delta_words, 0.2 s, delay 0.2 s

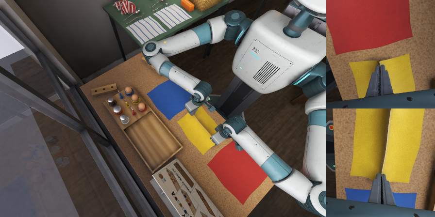R 176 849 366, 0 100 0, -83 0 -56, 2. L 291 849 197, 0 100 0, -83 0 -56, 2. Base. Camera 892, 0 91 42, 100 1 0

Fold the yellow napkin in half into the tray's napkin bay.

R up 47 away 1 tipaway 0 open 1 L up 46 tipaway 0 open 1 B500500500
